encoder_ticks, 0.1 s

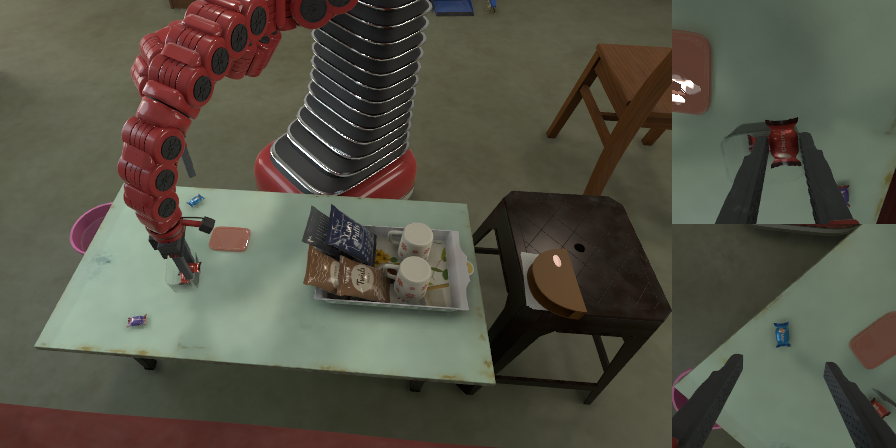R joints -1 9 -36 25 -75 -39 -9, 509 -8 150, 2 1 -100, 0 100 1, 80. L joints -27 32 25 -9 -5 -19 -51, 640 234 82, 0 0 -100, 53 85 0, 30. Torso joints 333. Camera 699 818 870, -40 -46 -79, -76 65 0
2038,2147,1644,2331,1192,1602,1944,80,1737,2409,2328,1944,1992,1833,1465,30,333

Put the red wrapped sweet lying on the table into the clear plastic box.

2038,2146,1644,2331,1193,1602,1944,80,1723,2406,2309,1947,2011,1832,1515,24,333
